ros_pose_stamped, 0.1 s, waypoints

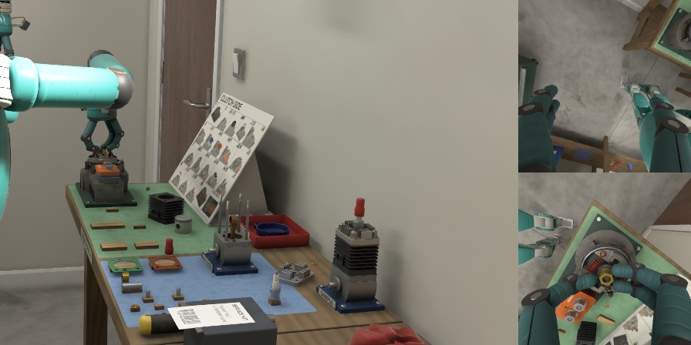R 461 107 109, 1 0 -100, 96 30 1, 19, tips 0 -19 129, 12 17 130, -12 18 130. L 308 407 303, 0 0 -100, 0 -100 0, 126, tips 0 75 145, 12 -74 147, -12 -74 147. Base. Camera -516 -1712 544, 63 75 -22, 77 -63 6
right_pose: {position: {x: 0.4608, y: 0.1066, z: 0.1092}, orientation: {x: 0.593, y: 0.805, z: 0.002, w: 0.007}}
right_gripper: {position: 0.0192}
right_thumb: {thumb_x: 0.0000, thumb_y: -0.0191, thumb_z: 0.1287}
right_index: {index_x: 0.0115, index_y: 0.0168, index_z: 0.1302}
right_middle: {middle_x: -0.0115, middle_y: 0.0176, middle_z: 0.1304}
left_pose: {position: {x: 0.3084, y: 0.4070, z: 0.3028}, orientation: {x: -1.000, y: 0.000, z: 0.000, w: 0.000}}
left_gripper: {position: 0.1261}
left_thumb: {thumb_x: 0.0000, thumb_y: 0.0751, thumb_z: 0.1454}
left_index: {index_x: 0.0115, index_y: -0.0741, index_z: 0.1465}
left_middle: {middle_x: -0.0115, middle_y: -0.0741, middle_z: 0.1465}
base: {forward: 0.0000, left: 0.0000, turn_left: 0.000}

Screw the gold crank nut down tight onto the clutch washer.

right_pose: {position: {x: 0.4602, y: 0.1061, z: 0.1092}, orientation: {x: 0.267, y: 0.964, z: -0.002, w: 0.006}}
right_gripper: {position: 0.0182}
right_thumb: {thumb_x: 0.0000, thumb_y: -0.0192, thumb_z: 0.1287}
right_index: {index_x: 0.0115, index_y: 0.0167, index_z: 0.1300}
right_middle: {middle_x: -0.0115, middle_y: 0.0177, middle_z: 0.1303}
left_pose: {position: {x: 0.3084, y: 0.4069, z: 0.3031}, orientation: {x: -1.000, y: 0.000, z: 0.000, w: 0.000}}
base: {forward: -0.0002, left: 0.0000, turn_left: 0.000}
